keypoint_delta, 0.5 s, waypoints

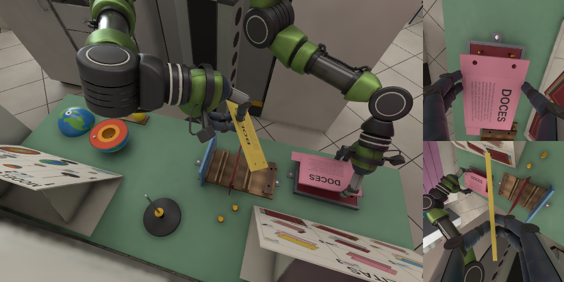R 42 339 277, 53 82 20, -83 56 -8, 1, tips 0 -10 145, 12 8 146, -12 8 147. L 370 579 259, 3 100 -1, -28 0 -96, 98, tips 0 56 145, 12 -59 147, -12 -59 147. Base. Camera 653, -1 83 55, 100 1 0

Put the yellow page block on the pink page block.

R500500500496502500503497501t500521489i500482491m500481490 L500499500495499516487501488t500473500i500523501m500524501 B500500500
